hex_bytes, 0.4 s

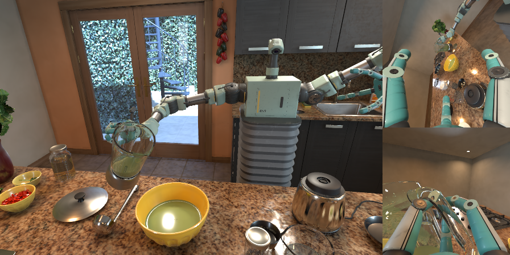R -311 298 728, -41 -31 -86, -87 43 26, 8, tips 0 -19 153, 2 2 143, -12 7 147. L 585 191 779, -98 19 10, 17 42 89, 142, tips 0 82 147, 71 -41 147, -71 -41 147. Camera 666, -1 37 93, 100 3 0

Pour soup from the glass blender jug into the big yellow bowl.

87482780B7568F1AECED38008008008008008008057F87F3800800801800800800000800800800800800800800800800
